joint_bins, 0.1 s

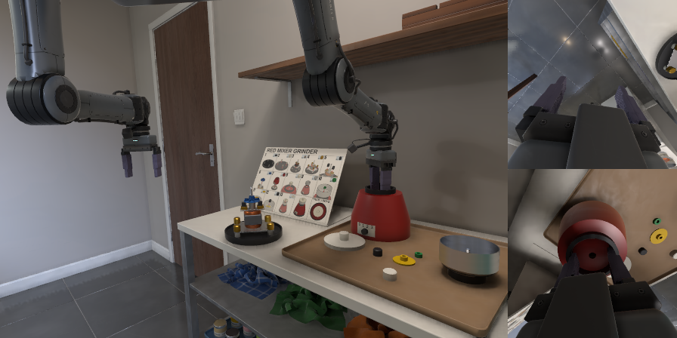R joints 9 8 38 68 -5 -80 47, 397 -529 151, 0 0 -100, -99 -15 0, 55. L joints -8 3 -7 104 16 -96 -17, 381 234 231, 0 0 -100, -15 -99 0, 94. Torso joints 753. Base. Camera -559 -178 365, 99 5 -14, 5 -100 -5

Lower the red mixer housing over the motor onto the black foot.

128 126 128 134 137 123 120 173 128 128 128 127 128 129 128 255 129 128 128 128
